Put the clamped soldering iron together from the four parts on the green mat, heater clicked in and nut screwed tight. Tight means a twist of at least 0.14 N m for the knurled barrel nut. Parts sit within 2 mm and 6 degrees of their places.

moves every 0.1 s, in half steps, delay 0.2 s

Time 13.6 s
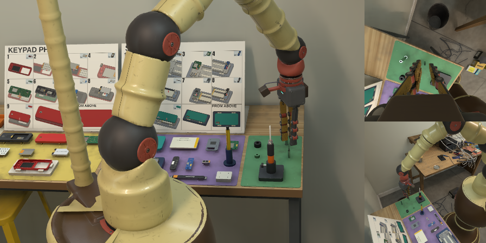C529 R558734637499600499524499403023e507589583

hold
R499518499
R497538500
R497542500
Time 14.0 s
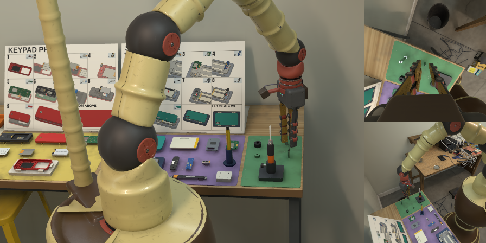C529 R558735636500600500524500403023e507589583

R499530499
R499518496
R499510496
R500504497
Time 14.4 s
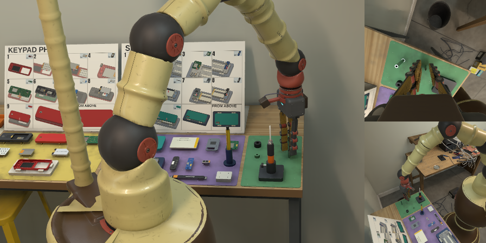C529 R558742637499600499524500403023e510594586

R500502497
R499500499
R499498499
hold
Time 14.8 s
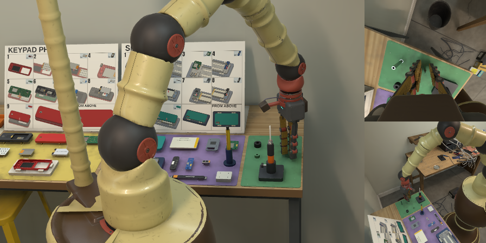C529 R558745637500600500524500403023e510596587

hold
R500496497501500499477
hold
hold
hold
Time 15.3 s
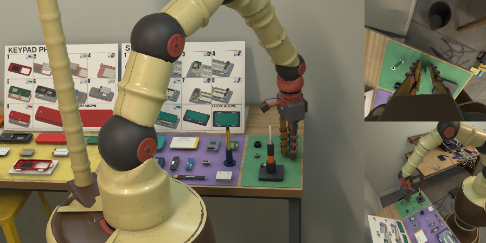C529 R558746637500600500524500403023e510596587

hold
hold
hold
hold
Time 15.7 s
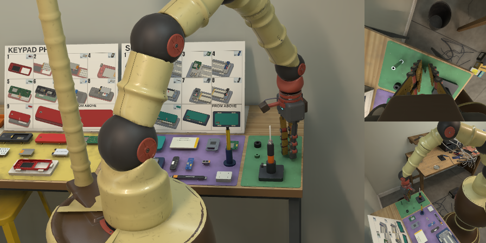C529 R558746637500600500524500403015e510596586

hold
hold
hold
hold
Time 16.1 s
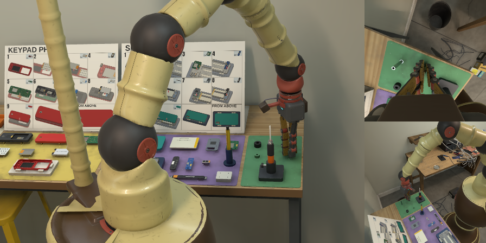C529 R558746637500600500524500403006e510596586

hold
hold
R499472499
R500444500
